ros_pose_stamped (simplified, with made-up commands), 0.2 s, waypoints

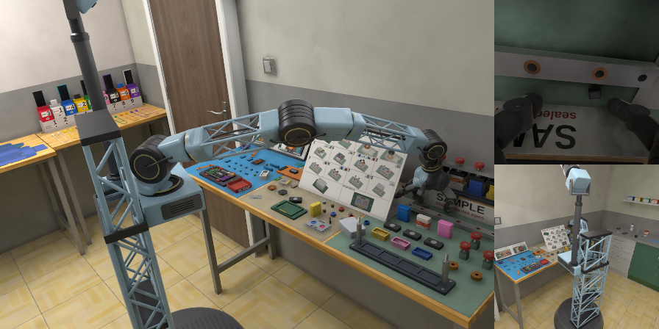R 953 -387 34, 28 13 -95, -32 95 4, 74, tips 0 -51 175, 30 125 157, 0 45 176, -30 122 159. Camera -138 -1312 851, 34 85 -41, 90 -42 -12
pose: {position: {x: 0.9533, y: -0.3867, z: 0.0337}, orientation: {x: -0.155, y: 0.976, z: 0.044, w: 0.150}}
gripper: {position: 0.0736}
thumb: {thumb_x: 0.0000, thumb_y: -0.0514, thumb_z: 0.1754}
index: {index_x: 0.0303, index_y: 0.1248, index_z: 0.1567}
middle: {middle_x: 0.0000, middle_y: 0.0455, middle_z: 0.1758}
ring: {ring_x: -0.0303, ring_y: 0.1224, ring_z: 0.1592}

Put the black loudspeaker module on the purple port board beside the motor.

pose: {position: {x: 0.9517, y: -0.3813, z: 0.0335}, orientation: {x: -0.158, y: 0.976, z: 0.051, w: 0.139}}
gripper: {position: 0.0540}
thumb: {thumb_x: 0.0000, thumb_y: -0.0392, thumb_z: 0.1622}
index: {index_x: 0.0303, index_y: 0.1245, index_z: 0.1566}
middle: {middle_x: 0.0000, middle_y: 0.0350, middle_z: 0.1616}
ring: {ring_x: -0.0303, ring_y: 0.1250, ring_z: 0.1572}
